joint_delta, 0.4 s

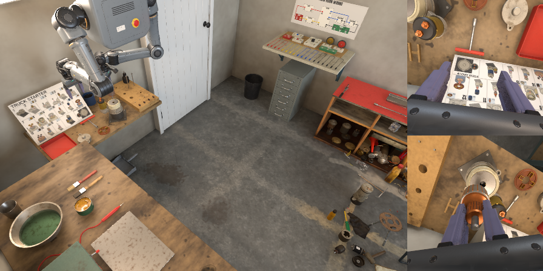R joints -2 8 -67 106 7 -99 23, 185 63 262, -1 -1 -100, -61 79 0, 26. L joints -32 0 2 127 6 -95 -7, 250 265 278, 0 0 -100, 0 100 0, 75. Torso joints 728. Base. Camera -1250 753 1266, 45 -54 -72, -76 -65 1

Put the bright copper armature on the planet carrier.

R507494465487493509513474 L500500501500500501499500 B500500500
